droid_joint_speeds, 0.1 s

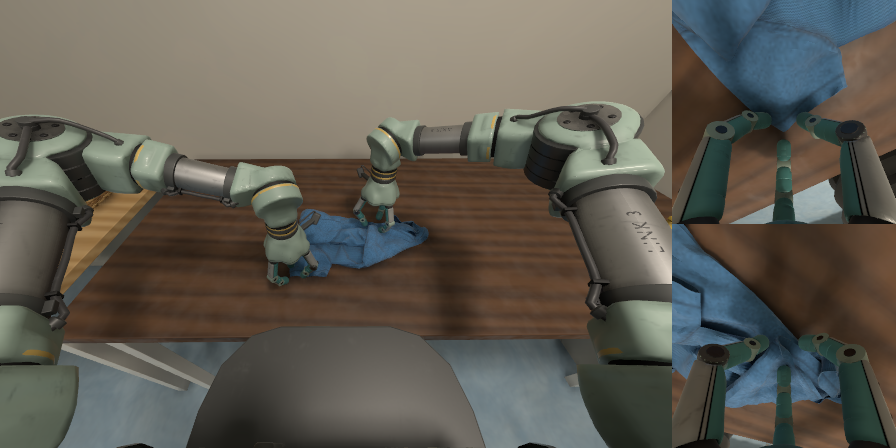R joints 104 20 -115 82 -99 87 -59, 563 -113 835, 0 0 -100, -1 -100 0, 40, tips 0 -28 147, 24 14 146, -24 14 147. L joints 103 29 -110 120 -112 87 -36, 407 103 820, 0 1 -100, -17 -99 -1, 34, tips 0 25 147, 21 -13 147, -21 -13 147. Torso joints 248. Base. Head 0 45. Camera 108 0 1286, 70 0 -71, 0 -100 0

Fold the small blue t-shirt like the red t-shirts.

[-0.01, 0.00, 0.00, -0.01, 0.00, -0.01, 0.00, 0.72, 0.000, 0.000, 0.000, 0.000, 0.000, 0.000, 0.000, 0.000, 0.000, 0.00, 0.02, -0.01, 0.02, -0.01, -0.01, 0.00, 0.76, 0.000, 0.000, 0.000, 0.000, 0.000, 0.000, 0.000, 0.000, 0.000, 0.000, 0.000, 0.000, 0.00, 0.00, 0.00]
